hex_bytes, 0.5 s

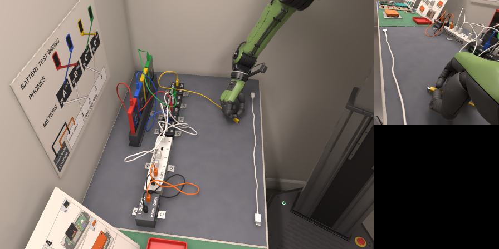R 183 812 800, 22 90 -39, -77 -8 -63, 0, tips 18 37 106, 19 56 107, 7 44 73, -10 40 65. Base. Camera 824, 0 73 69, 100 0 0

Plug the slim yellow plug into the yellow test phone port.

7E381F8417DD7F4839FFF8017FD8118008148148017FE812800802814800800800
